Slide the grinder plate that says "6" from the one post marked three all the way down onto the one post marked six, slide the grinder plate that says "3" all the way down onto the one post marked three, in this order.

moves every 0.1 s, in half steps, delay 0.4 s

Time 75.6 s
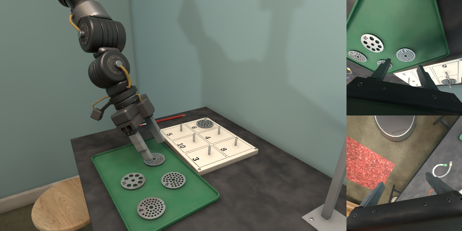C524 R478536243500600500529500596110e438445197 L488581375543589487529500596071e429477422

L499512499
hold
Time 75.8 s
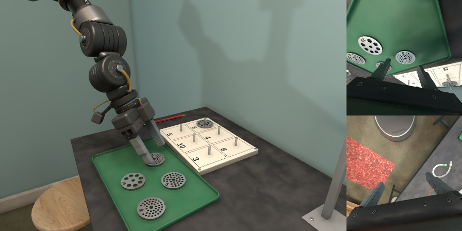C524 R478536243500600500529500596110e438445197 L488583375543589487529500596071e429480423

L500502500
L500500500500500500460
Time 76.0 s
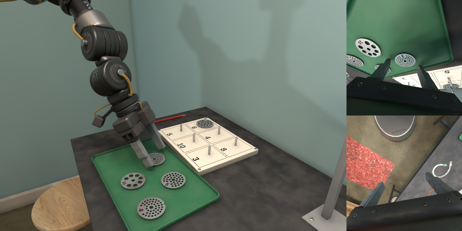C524 R478536243500600500529500596110e438445197 L488585375543589487529500596070e429481423

L500500500500500500460
L500500500500500500490
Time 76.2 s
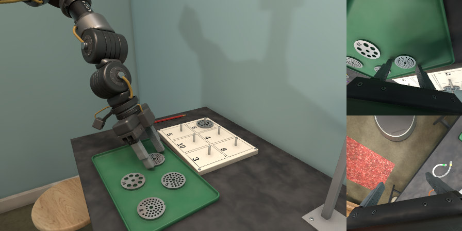C524 R478536243500600500529500596110e438445197 L488585375543589487529500596063e430482423

L500500500500500500490
L500500500500500500490
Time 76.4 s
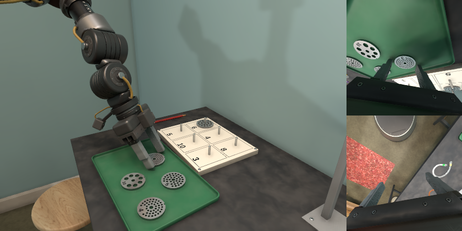C524 R478536243500600500529500596110e438445197 L488586375543589487529500596053e430482423

hold
hold
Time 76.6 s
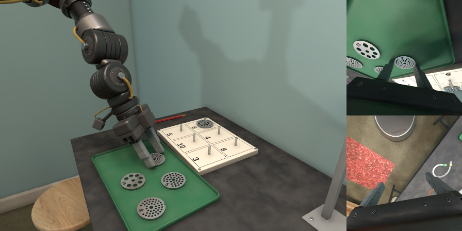C524 R478536243500600500529500596110e438445197 L488586375543589487529500596053e430482423

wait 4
L499492499
L499482499
L500462500
L504446502
L520436500
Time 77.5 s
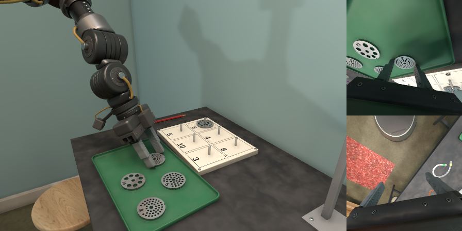C524 R478536243500600500529500596110e438445197 L488585375543589487529500596053e430482423

L540436501e502464490
L568456502e516504496
